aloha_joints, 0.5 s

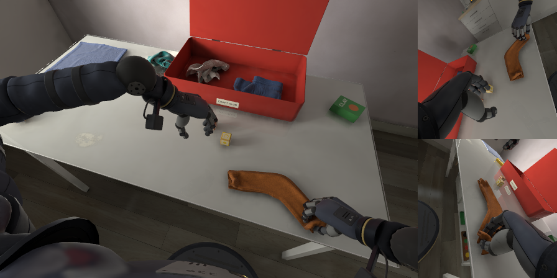R joints 52 84 -99 135 33 -23 25, 312 -225 16, 3 4 -100, 64 77 5, 15, tips 15 32 125, 21 62 126, 4 63 125, -13 61 121, -28 63 109. L joints 67 61 -73 127 77 -58 4, 427 136 161, 0 0 -100, -48 88 0, 44, tips 15 -17 124, 21 -77 125, 4 -76 125, -13 -77 121, -28 -79 109. Torso joints 639. Base. Head 15 55. Camera 119 19 600, 55 15 -82, 26 -97 0
[1.175, 1.057, -1.268, 2.214, 1.349, -1.008, 0.063, 0.46, 0.015, -0.017, 0.124, 0.021, -0.077, 0.125, 0.004, -0.076, 0.125, -0.013, -0.077, 0.121, -0.028, -0.079, 0.109, 0.910, 1.464, -1.735, 2.352, 0.569, -0.406, 0.438, 0.16, 0.015, 0.032, 0.125, 0.021, 0.062, 0.126, 0.004, 0.063, 0.125, -0.013, 0.061, 0.121, -0.028, 0.063, 0.109, 0.639, 0.000, 0.000, 0.000, 0.260, 0.961]

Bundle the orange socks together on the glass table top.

[1.176, 1.055, -1.268, 2.212, 1.350, -1.009, 0.064, 0.46, 0.015, -0.017, 0.124, 0.021, -0.077, 0.125, 0.004, -0.076, 0.125, -0.013, -0.077, 0.122, -0.028, -0.079, 0.109, 0.909, 1.448, -1.733, 2.343, 0.568, -0.417, 0.446, 0.00, 0.015, 0.041, 0.125, 0.021, 0.052, 0.126, 0.004, 0.054, 0.125, -0.013, 0.052, 0.121, -0.028, 0.055, 0.109, 0.639, 0.000, 0.000, 0.000, 0.261, 0.961]
